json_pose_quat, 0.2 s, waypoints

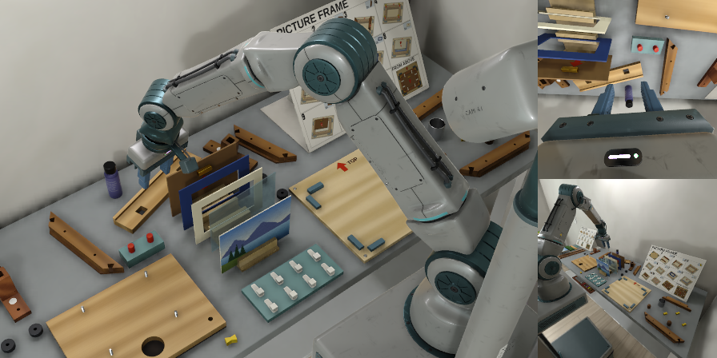R 620 260 193, 26 6 -96, -20 98 1, 44. Base. Camera -302 643 1224, 55 -40 -73, -58 -81 0
{"arm": {"position": [0.620, 0.260, 0.193], "rotation": [0.132, -0.098, 0.986, 0.018], "gripper": 0.044}, "base": [0.000, 0.000, 0.000]}

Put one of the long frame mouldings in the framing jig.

{"arm": {"position": [0.644, 0.311, 0.174], "rotation": [0.117, -0.084, 0.989, 0.020]}}
